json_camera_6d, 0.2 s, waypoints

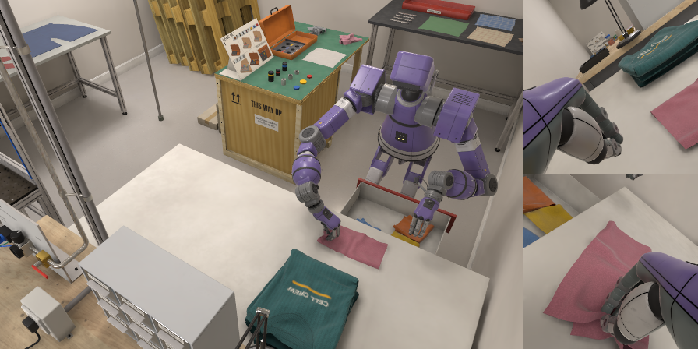R 273 238 1607, 2 75 66, 86 33 -40, 0, tips 16 43 122, 21 57 125, 4 56 124, -13 54 122. L 571 215 1492, -19 90 39, 53 -24 82, 0, tips 14 -43 124, 21 -52 126, 4 -51 125, -13 -51 122. Base. Camera 2067, -2 -75 -67
{"right": {"position": [0.273, 0.238, 1.607], "rotation": [0.514, -0.578, 0.634, 0.858, 0.325, -0.399], "gripper": 0.000, "thumb": [0.016, 0.043, 0.122], "index": [0.021, 0.057, 0.125], "middle": [0.004, 0.056, 0.124], "ring": [-0.013, 0.054, 0.122]}, "left": {"position": [0.571, 0.215, 1.492], "rotation": [-0.828, -0.363, 0.427, 0.526, -0.240, 0.816], "gripper": 0.000, "thumb": [0.014, -0.043, 0.124], "index": [0.021, -0.052, 0.126], "middle": [0.004, -0.051, 0.125], "ring": [-0.013, -0.051, 0.122]}, "base": [0.000, 0.000, 0.000]}

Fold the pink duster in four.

{"right": {"position": [0.273, 0.240, 1.610], "rotation": [0.516, -0.579, 0.631, 0.857, 0.331, -0.396], "gripper": 0.000, "thumb": [0.017, 0.053, 0.118], "index": [0.020, 0.049, 0.122], "middle": [0.004, 0.054, 0.123], "ring": [-0.013, 0.053, 0.122]}, "left": {"position": [0.570, 0.216, 1.492], "rotation": [-0.829, -0.362, 0.427, 0.526, -0.247, 0.814], "gripper": 0.000, "thumb": [0.016, -0.046, 0.123], "index": [0.021, -0.049, 0.125], "middle": [0.004, -0.051, 0.125], "ring": [-0.013, -0.051, 0.122]}, "base": [0.000, 0.000, 0.000]}
